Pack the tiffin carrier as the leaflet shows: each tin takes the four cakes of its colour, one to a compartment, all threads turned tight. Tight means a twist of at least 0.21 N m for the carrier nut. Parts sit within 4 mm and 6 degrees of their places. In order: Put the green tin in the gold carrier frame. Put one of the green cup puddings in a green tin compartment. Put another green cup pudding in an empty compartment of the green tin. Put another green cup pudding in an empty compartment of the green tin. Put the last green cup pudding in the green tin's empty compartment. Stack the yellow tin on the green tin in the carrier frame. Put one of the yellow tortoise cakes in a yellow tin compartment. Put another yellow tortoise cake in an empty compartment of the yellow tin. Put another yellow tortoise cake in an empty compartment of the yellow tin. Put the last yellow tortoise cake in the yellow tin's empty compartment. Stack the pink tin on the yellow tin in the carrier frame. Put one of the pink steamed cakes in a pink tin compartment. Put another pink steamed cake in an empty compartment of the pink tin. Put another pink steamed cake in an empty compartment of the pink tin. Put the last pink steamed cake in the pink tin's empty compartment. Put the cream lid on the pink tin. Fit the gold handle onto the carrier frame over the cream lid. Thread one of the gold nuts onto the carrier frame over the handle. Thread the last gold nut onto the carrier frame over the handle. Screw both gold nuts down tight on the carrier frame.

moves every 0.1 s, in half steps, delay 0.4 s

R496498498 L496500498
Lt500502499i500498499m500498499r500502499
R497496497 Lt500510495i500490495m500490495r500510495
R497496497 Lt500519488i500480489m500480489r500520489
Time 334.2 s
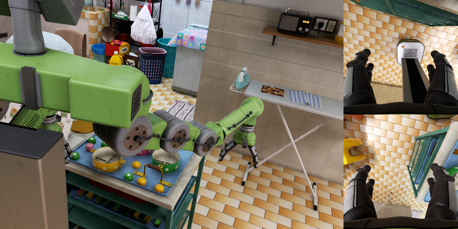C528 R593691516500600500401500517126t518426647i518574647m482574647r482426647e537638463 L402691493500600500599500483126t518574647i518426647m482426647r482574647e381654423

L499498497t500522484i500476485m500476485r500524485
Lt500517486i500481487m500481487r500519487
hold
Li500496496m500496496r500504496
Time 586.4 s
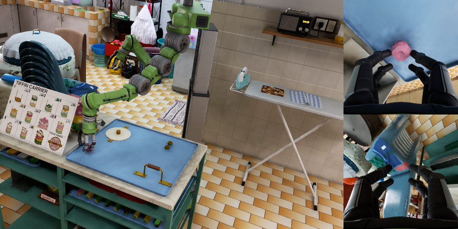C528 R410699795448585508540533414035t518474647i518525646m482525646r482474646e502695781 L415733575490599493556500417039t518527647i518472647m482475646r482525646e475665634

Lt500493498i500509498m500503499r500497499
Lt500493499
hold
L504496502
L504484502
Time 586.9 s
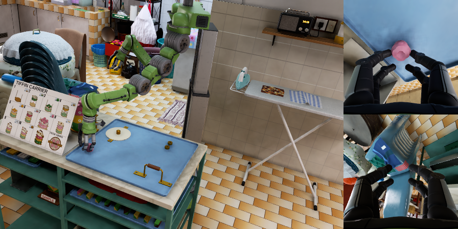C528 R410699795448585508540533414035t518474647i518525646m482525646r482474646e502695781 L415734575490599493556500417036t518526646i518473646m482483645r482518645e475665634

L502468501
L502438501
L503412503
L501388503
L501376503
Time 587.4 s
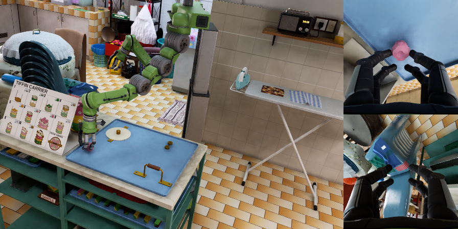C528 R410699794448585508540533414035t518474647i518525646m482525646r482474646e502695781 L415732575490599493556500417035t518525647i518474646m482484644r482517644e475665634

L501370503
L501370503501498498500
L499372508501494498500
L497372516501488498500
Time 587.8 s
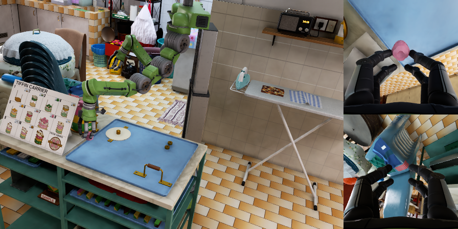C528 R410699795448585508540533414035t518474647i518525646m482525646r482474646e502695781 L415713575490599493556500417034t518524647i518474646m482484644r482517644e475663634

Re498500499 L492380538503472499500e481428509
Re498500499 L486390562502454501500e484422530
Re499500497 L479410587501436498500e486428551
Re499500497 L474434604501420498500e486438562
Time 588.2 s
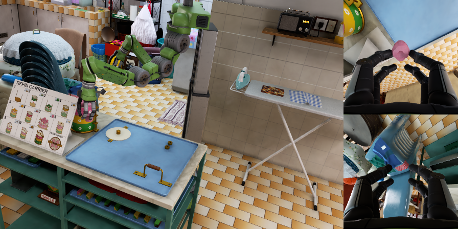C528 R410699794448585508540533414035t518474647i518525646m482525646r482474646e502695781 L414686576490599492558500419034t518524647i518475646m482484644r482517644e473653632

L471476614501412498500e486468566
Re500498500 L471518614503410499500e489492565
L473552606503416499500e491514560
L477568591503426499500e493526550
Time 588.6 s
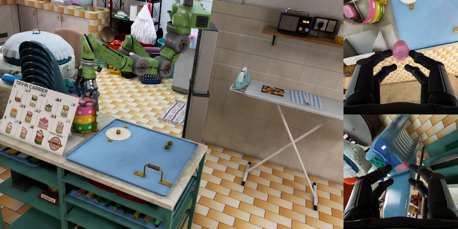C528 R410699795448585509540533414035t518474647i518525646m482525646r482474646e502695781 L411665590493599489584500446033t518524647i518475646m482484644r482517644e470638638

L484568572501442498500e495528537
L489556554500458500500e497524527
L495540537502472501500e499516517
L498526525502480501500e498512510
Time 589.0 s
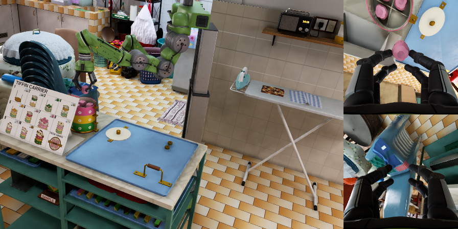C528 R410700795448585508540533414035t518474647i518525646m482525646r482474646e502695781 L405671612501599487600500506033t518524647i518475646m482484644r482517644e468636652

L498514514500488500500
L500506509
L501500503
L502500501501500503500
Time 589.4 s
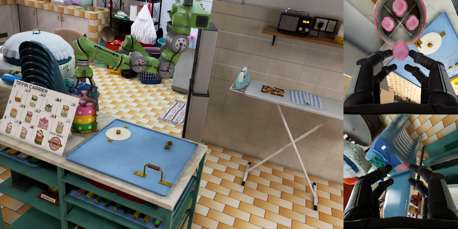C528 R410699795448585508540533414035t518474647i518525646m482525646r482474646e502695781 L402682623505599489594499535033t518524647i518475646m482484644r482517644e468641658

hold
hold
L504498502
hold
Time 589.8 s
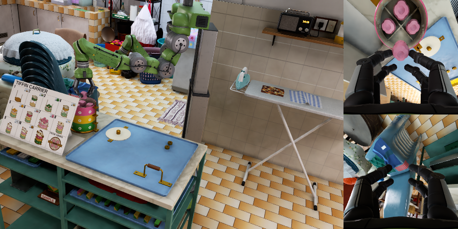C528 R410699795448585508540533414035t518474647i518525646m482525646r482474646e502695781 L401683624505599489593499538033t518524647i518475646m482484644r482517644e467642659

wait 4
L503498499
hold
hold
hold
L504510500
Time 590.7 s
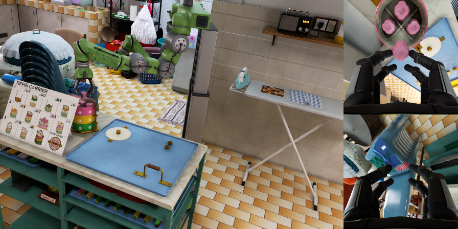C528 R410699795448585508540533414035t518474647i518525646m482525646r482474646e502695781 L402684624504599489592500538033t518524647i518475646m482484644r482517644e468643659

L505528498498498499500
L505552498
L503570499
L502572501
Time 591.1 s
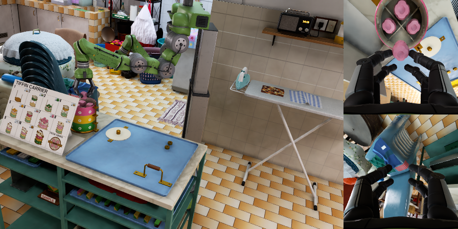C528 R410699795448585508540533414035t518474647i518525646m482525646r482474646e502695781 L402684624504599489593500538033t518524647i518475646m482484644r482517644e468643659

L501562503
L502546505
L503532503t500496498i500505499
L503516503t500499500i500502500
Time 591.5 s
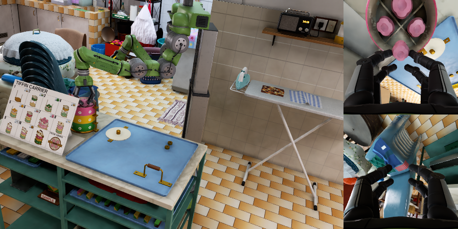C528 R410699795448585508540533414035t518474647i518525646m482525646r482474646e502695781 L402696623505599489592499539033t518524647i518475646m482484644r482517644e468650659

Lt500501500i500499500m500499500r500501500
Lt500501500i500499500m500498500r500502500
L502498501t500502500i500498500m500497500r500503500
Lt500502500i500498500m500497500r500503500
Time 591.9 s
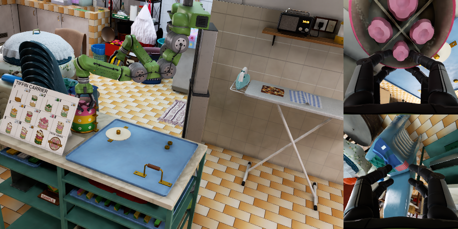C528 R410699795448585508540533414035t518474647i518525646m482525646r482474646e502695781 L402705624505599488592500539033t518524646i518475646m482484644r482517644e469657659

Lt500504500i500496500m500493501r500507501
Li500496500m500492501r500508501
Li500498500m500492502r500507502
Lr500505501
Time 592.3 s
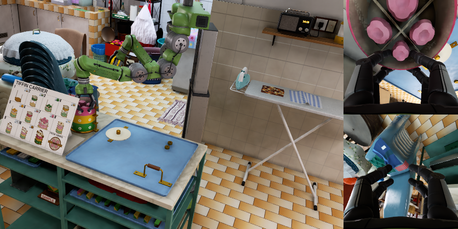C528 R410699795448585508540533414035t518474647i518525646m482525646r482474646e502695781 L402706624505599488592500539038t518526647i518473646m482482644r482519644e469658660

Lm500497501r500503501
Lm500498500
hold
Li500499500r500501500
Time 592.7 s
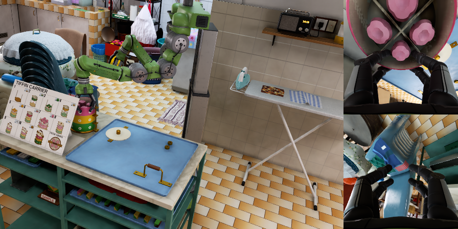C528 R410699795448585508540533414035t518474647i518525646m482525646r482474646e502695781 L402706624505599488592500539044t518530647i518470646m482473646r482527646e469658659

hold
Lt500501500i500497500m500498500r500502500
L502490501
L502480501i500496500
L503458499i500497501
Re500500500 L503438499e493456497
L502430501i500502500
L504438502
L504458502
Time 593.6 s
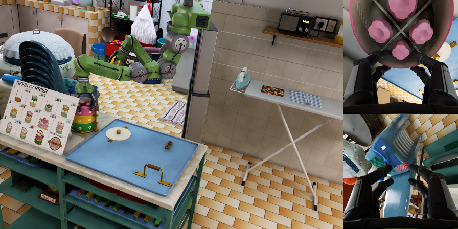C528 R410699795448585508540533414035t518474647i518525646m482525646r482474646e502695781 L402704624505599488592500539047t518531647i518468646m482469646r482530647e469657659

L502478501501500498500
Li500501500
L502496501
hold
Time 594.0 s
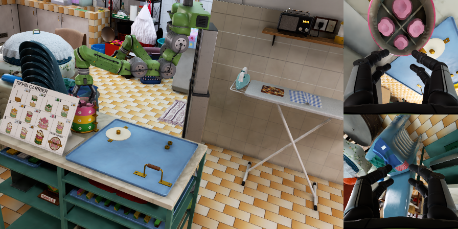C528 R410699795448585508540533414035t518474647i518525646m482525646r482474646e502695781 L402691624505599488592500539047t518531647i518468647m482469646r482531647e468648659

hold
hold
L516492498t500495500i500505500m500505500r500495500
L533488495502500501500
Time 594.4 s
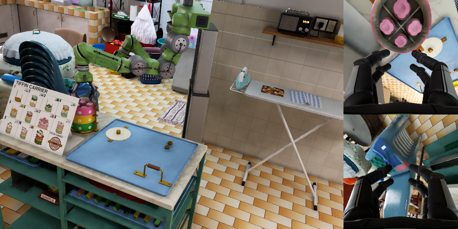C528 R410699795448585508540533414035t518474647i518525646m482525646r482474646e502695781 L402688624505599489592499539046t518531647i518469647m482469646r482531647e468646659

L563486491505500502500t500495500i500505500r500495500
Re498500499 L593490487507500503500t500497499i500504499m500503499r500496499e572504506
L613508482507500503500t500494498i500508498m500508498r500492498e587514510
L617534482508500501500t500500501i500501500m500501500r500500501e587530512
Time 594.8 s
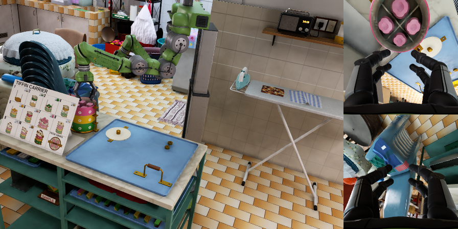C528 R410700795448585508540533414035t518474647i518525646m482525646r482474646e502695781 L404687623505599489592500539041t518528647i518471647m482471646r482528647e469646659

Re496500500 L605566485506500501500t500502501m500499501r500502501e577554514
L586594488507500499500i500497501
L572608495505500498500
L566610499504500500500
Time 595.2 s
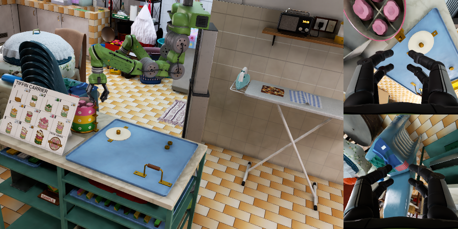C528 R410699795448585508540533414035t518474647i518525646m482525646r482474646e502695781 L423688620502600493592501538028t518522645i518478645m482478645r482522645e484648660

L559594504
L549574508502500501500
L534552508502500501500
L524536506
